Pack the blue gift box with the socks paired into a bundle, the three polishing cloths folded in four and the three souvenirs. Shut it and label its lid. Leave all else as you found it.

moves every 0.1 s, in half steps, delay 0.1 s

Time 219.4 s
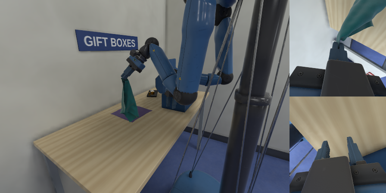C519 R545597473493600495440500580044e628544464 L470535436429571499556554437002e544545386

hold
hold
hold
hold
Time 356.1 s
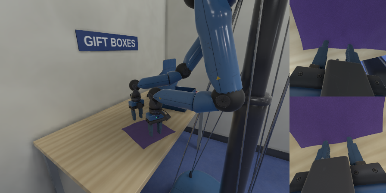C519 R486610458502600498418500442043e561531464 L513612414498600502588501547044e570540356

R496504499500498500500 L511496503503480500500
L504498501
L501500501
hold
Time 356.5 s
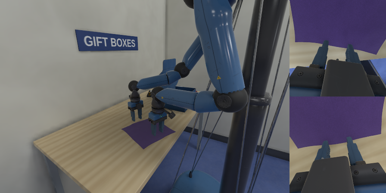C519 R484611458502600497420500440043e560530464 L516611415497600503580500560044e570540354

R500502500 L500502500
R499510501 L500510500
R499518501 L500518500
R500524500 L500524500
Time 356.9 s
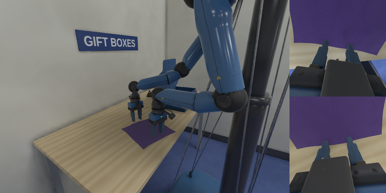C519 R484612458502600497420500440043e559530464 L516612415498600503580500560044e570540354

R501526499 L500526500
R501522499 L500524500
R500518500 L500518500
R500514500 L500512500
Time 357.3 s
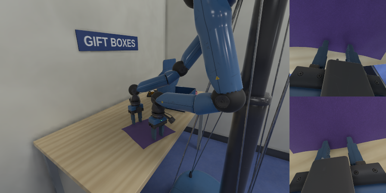C519 R484618458502600497420500440043e557528464 L516618415498600503580500560044e569540355

R500510500 L500508500
R500504500 L500506500
R501506501 L500506500
hold
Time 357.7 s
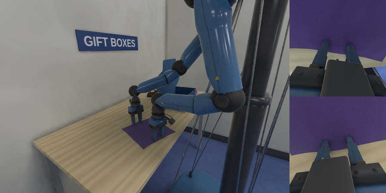C519 R484620458502600497420500440043e555527463 L516619415497600503580500560044e569540355

hold
R500506500500500500492 L500506500499500499490
L500506500499500499490
L500506500500500500490
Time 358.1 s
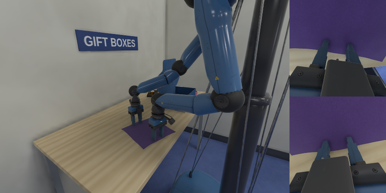C519 R484620458502600498420500440043e555527463 L516619415498600503580500560044e569541356

hold
R501506501499500499504
hold
R501506501499500499493 L500506500500500500494
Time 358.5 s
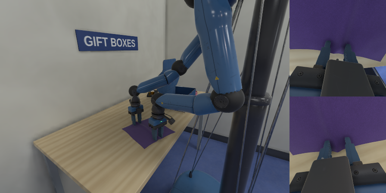C519 R484620458502600497420500440035e555527463 L516619415498600503580500560034e569541356

hold
R501506501500500500500
hold
hold
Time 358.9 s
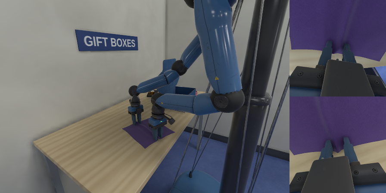C519 R484620458502600497420500440028e555527463 L516619415498600503580500560028e569541356

L500506497
R501506499499500499492 L500506497500500500492
hold
hold
R501506501500500500500
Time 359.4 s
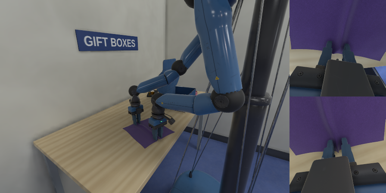C519 R484619458502600497420500440021e555527463 L516619415498600503580500560028e569541356

hold
hold
R500506500500500500492 L501506499499500501492
hold
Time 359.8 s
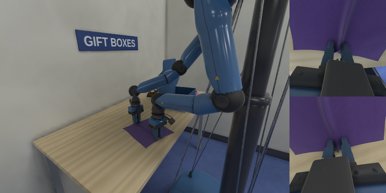C519 R484619458502600497420500440021e555527463 L516619415498600503580500560021e569541356

L500506497499500499500
hold
R501506501
R501506501500500500493 L500506497500500500494
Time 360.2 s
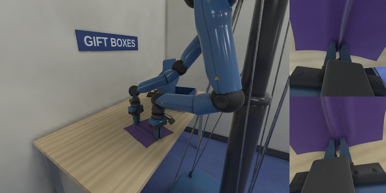C519 R484619457502600497420500440013e555527463 L516619415497600503580500560013e569541356

R501506501500500500494 L500504497500500500494
R500504500500500500495
L500504497500500500495
hold
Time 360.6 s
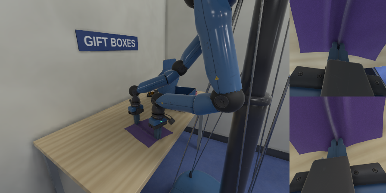C519 R484619458502600497420500440003e555527463 L516619415497600503580500560004e569541355

hold
hold
hold
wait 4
R499488499 L498488496
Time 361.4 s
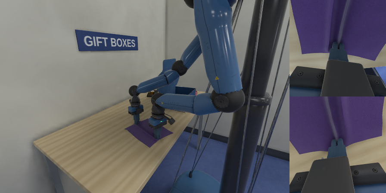C519 R484619458502600497420500440002e555527463 L516619415497600503580500560002e569540355

R496470496 L497472494
R494458494 L496460493
R494456494 L496454493
R493454493 L493454493
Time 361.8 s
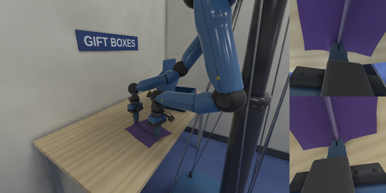C519 R483614457502600497420500440002e558529463 L515614414497600503580500560002e571540355

R491452492 L491454492
R486452489 L484452488497500500500
R477452484499502501500 L478452482496500502500
R470450477497502503500 L470450477497500503500
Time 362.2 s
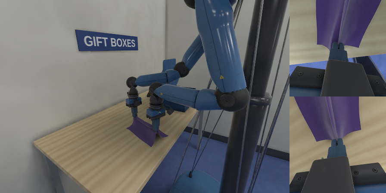C519 R481604455502600497420500440002e558529463 L513603412497600503580501560002e573540356

R465448473497500503500 L464448471497500503500
R464448471 L464450468497500503500
R465452473499500501500 L465454470497500503500
R470460477497500503500 L468460475497502503500
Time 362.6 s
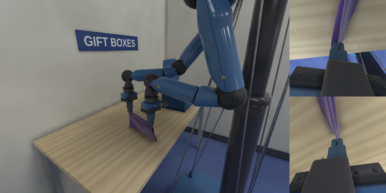C519 R474592449500600495419497441002e553525460 L505592406495600502580503560002e574540361

R477468481 L475468479497500503500
R487482490499502501500 L487484488
L497496497497500500500
R500500500
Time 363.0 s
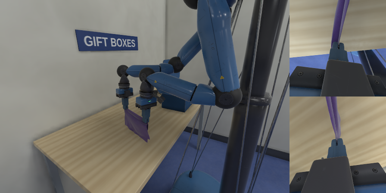C519 R469586445498600494419495441002e549521459 L500586402493600501580505560002e574541365

hold
L500500500
hold
hold
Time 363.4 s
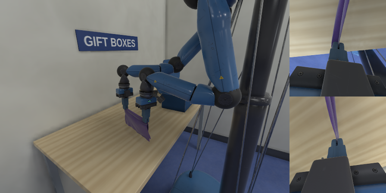C519 R469586445498600494419495442002e549521459 L500586402494600499580506559002e573541365

hold
hold
hold
hold
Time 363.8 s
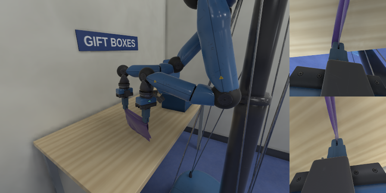C519 R469586445498600494419495442002e549521459 L500586402494600500580505559002e573541365

hold
hold
hold
hold
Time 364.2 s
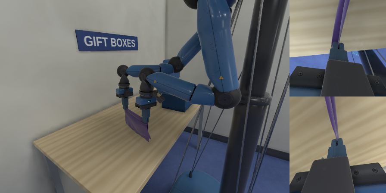C519 R469586445498600494419495442002e549521459 L500586402494600500580505559002e573541365

hold
hold
hold
hold
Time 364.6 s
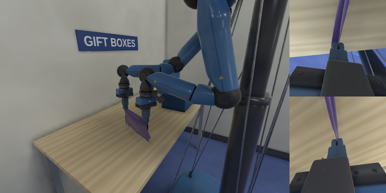C519 R469586445498600494419495442002e549521459 L500586402494600500580505559002e573541365

hold
hold
hold
R512514508500500506500 L512514508497500503500
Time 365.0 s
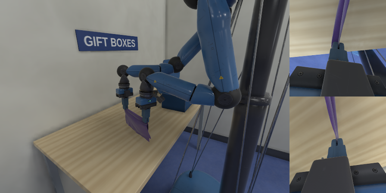C519 R469586445498600494419495442002e549521459 L500586402494600500580505559002e573541365

R523528516500500508500 L523528516494500503500
R532536522500500508500 L530534520492500503500
R532536525500500508500 L533536523492500503500
R533536526499500507500 L533536523494500503500
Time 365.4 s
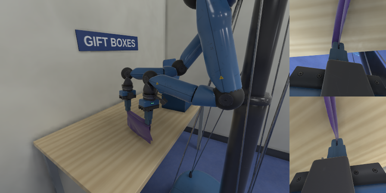C519 R473591448494600494419491442002e556527460 L504591405492600495580509559002e573541360

R533536526497500506500 L535534525497500503500
R535534525496500504500 L536534526499500504500
R535532525496500504500 L536532526497500506500
R537532527497500506500 L536532526496500504500
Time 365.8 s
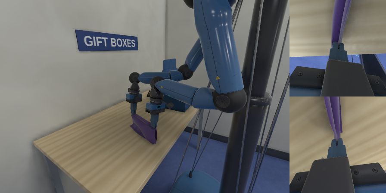C519 R480599454489599492420487442002e566534464 L512599410489599492580514559002e569540353

R536534529497500506500 L537532527497500503500
R539534529496500507500 L539532529496500504500
R540536530494500506500 L542534531496500504500
R543538533496500504500 L545536531496500504500
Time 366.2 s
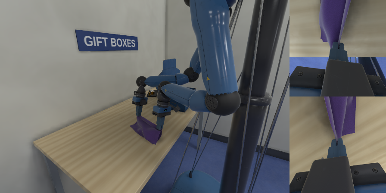C519 R487605459486598490420483442002e577539466 L519605415485598489579518558002e561540350

R543538533497500506500 L545538531497500506500
R542534531496500507500 L542536531497500503500
R537530527496500507500 L537530527497500503500
R527522521497500506500 L530522520496500504500
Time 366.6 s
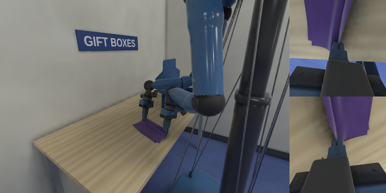C519 R498614467481597486422477443002e588543468 L529614423480597486578524558002e552542354

R519516515496500504510 L520514514496500504510
R510508507497500503508 L510506507497500503508
R504502504 L503502503
hold
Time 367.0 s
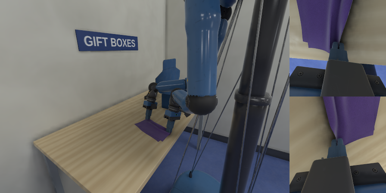C519 R503618470478596483422472443002e593544469 L534618427477596484577528557002e549544358

hold
R501500499
L501498501
hold
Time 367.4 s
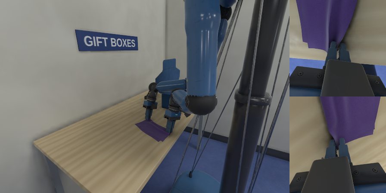C519 R503618470478596484422472443010e593544469 L534618427477596484577528557010e549544358

hold
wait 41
R500500500500500500510 L500500500500500500510
R501500501 L501500501
R504498504500500500520 L506498503500500500520
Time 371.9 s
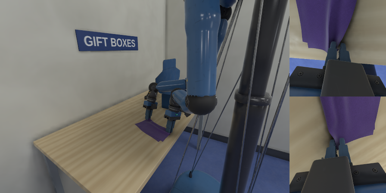C519 R503618470478596484422472443010e593544469 L534618427477596484577528557010e549544358

R507496504 L507498504
R509496505500500500530 L509496505500500500511
R509496505 L509496505
R509494505500500500507 L510494507
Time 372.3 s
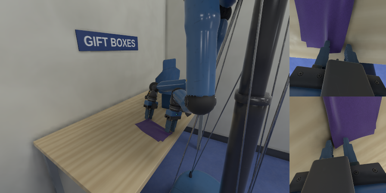C519 R504617471478596484422472443035e595544469 L536617428477596484577528557040e548544359

R509488508503500497500 L510488507501500496500
R510480510506500494500 L509480508504500493503
R512472508505500491500 L510472507507500493500
R513466507505500491500 L512466508507500493500
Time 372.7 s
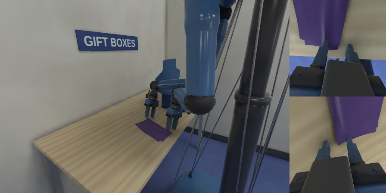C519 R506615473480597486422475443042e596545469 L538615429480597485578525557043e548544359

R510466507506500494500 L510468507504500493500
R509474505506500494503 L509472505504500493500
R504486504 L504484504
R501494501500500497500
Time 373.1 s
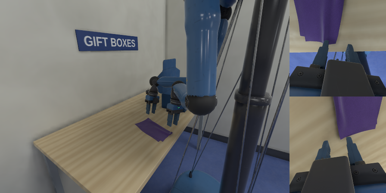C519 R509608474485598490421482442042e596545469 L540608431485598489579519558043e549543357

hold
hold
hold
hold
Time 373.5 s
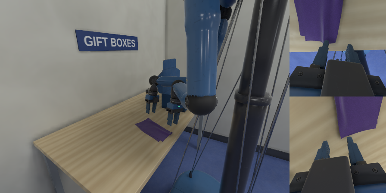C519 R509607474486598490420483442045e596545469 L540607431485598490579518558043e549543357

R504498493501514499500 L486498495503514497500
R507496487501528496500 L467494488504528496500
R508494483501532496500 L456492480506532497500
R508492483501532496500 L453494477506532497500
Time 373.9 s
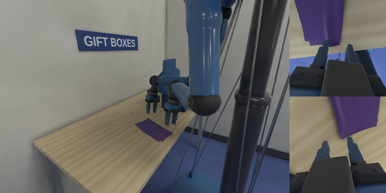C519 R510607473487599492413485453045e597545468 L535606429486599493587515547043e550543355

R511492480501532493500 L450494477506534497500
R512492481501534493500 L447492477506534497500
R511492480501534496500 L447492480506532497500
R511494480501532496500 L449492481506532497500
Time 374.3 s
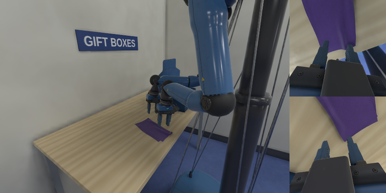C519 R512605468489599496403489477045e598545467 L524605424489599501596510524043e559541350

R511494480500532494500 L452492484506534497500
R511494480500532494500 L453494488506534497500
R511496480503532494500 L459496497503532497500
R509498479503532494500 L466498504503532497500
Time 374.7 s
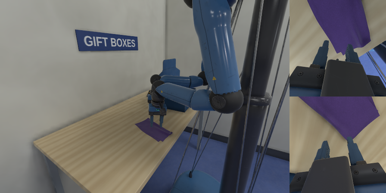C519 R514604464493600499400493501045e599545466 L513604421493599508600507500043e567540354

R507500479498532496500 L473500511504534496500
R508504477497532497500 L478502515504534496500
R506508476496532499500 L481508517503534497500
R506510476496532499500 L481510517504534496500
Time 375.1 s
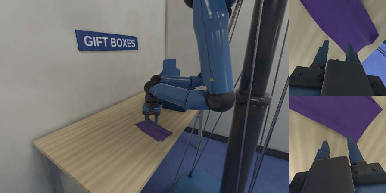C519 R516604459495600500403495526045e598545466 L508604424499599511597504475043e566542361

R506512476496534499500 L481512517504532496500
R506514473497534500500 L482514519504532496500
R505516474497532500500 L485514519504534496500
R504516476496532499500 L485514519504534496500
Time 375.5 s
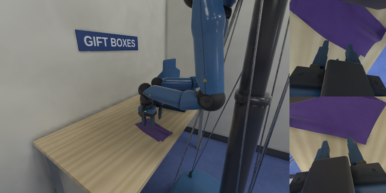C519 R517607453496600499413496550045e599545465 L504607428506599514587502451043e561544367

R504514476496532499500 L485514516503532497500
R502512480497532500500 L489512514504532496500
R504510484497534500500 L492510512504534496500
R504508487496532499500 L492508509503532497500
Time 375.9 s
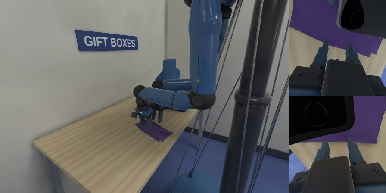C519 R518610448496600498428498570045e599545464 L501610432513598514572500430043e556545372

R501504493497518500500 L496504504501518499500
R500500497
R500498500500500500500
L500498500500500500500
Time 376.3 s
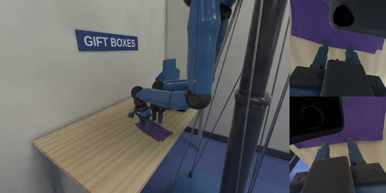C519 R518611447495600497437500578045e599545464 L500611433516598514563501423043e553546375

R500502500 L500500500
R501510501 L501510501
R501518501 L501518501
R504524501 L501522501
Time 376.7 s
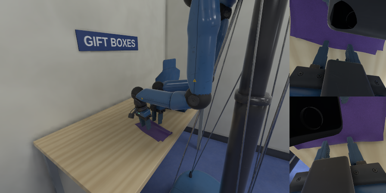C519 R518613447496600497437500578045e599545464 L500613433516598513563500423043e553546375

R503526503 L501524501
R503524503 L503522500
R501518501 L503518500
R501512499 L500514500
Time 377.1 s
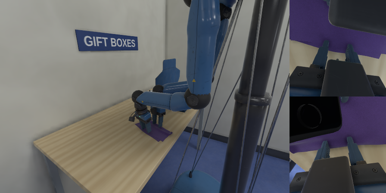C519 R519618448496600497437500578045e599545464 L501618433516598513563500423043e552546375

R500508500 L500510500
R500506500500500500497 L500504500
R500504500500500500509 L500506500
hold
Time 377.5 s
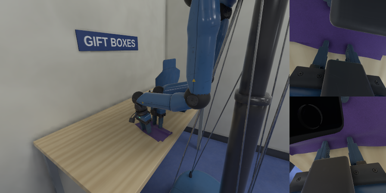C519 R519619448496600497437500578045e598545464 L501619433516598513563501423043e552546375

R500504500500500500490 L500506500500500500492
hold
hold
hold
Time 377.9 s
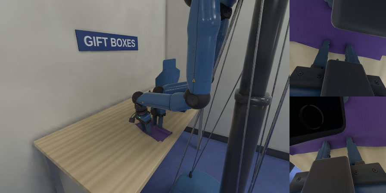C519 R519619448495600497437500578041e598545464 L501619433516598513563500423041e552546375

R501504501500500500493 L500506500501500499493
hold
hold
hold
R500504500500500497492 L500506500500500500492
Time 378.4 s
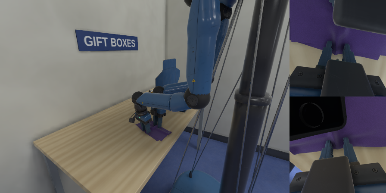C519 R519619447495600497437500578028e598545464 L501619433516598514563500423028e552546376

hold
R500504500500500500500
hold
hold
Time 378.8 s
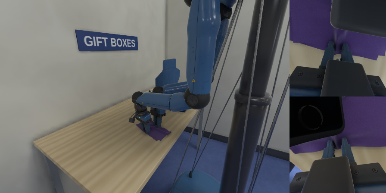C519 R519619448496600497437500578021e598545464 L501619433516598513563500423021e552546376

R501504501500500500492 L500506500500500500492
hold
hold
hold
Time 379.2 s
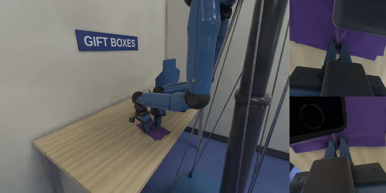C519 R519619448495600497437499578013e598545464 L501619433516598513563501423013e552546375

R500504500499500499493 L501506499500500500493
R500504500499500499493 L501506499500500500493
L501504499
hold
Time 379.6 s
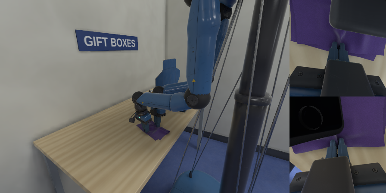C519 R519619448495600497437500578007e598545464 L501619433515598514563501423005e552546375

hold
L501504499499500499490
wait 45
R501502501
hold
hold
hold
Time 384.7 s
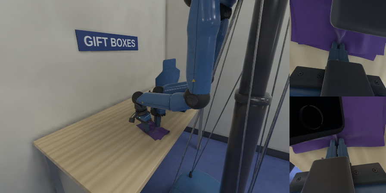C519 R519619448495600496437500578007e598545464 L501619433516598513563500423004e552546375

R500484503501498499500 L500486500500498500500
R497466506501496499500 L496466502500496500500
R493454507500496500500 L493454504500496500500
R492450509500496500500 L493450504500496500500
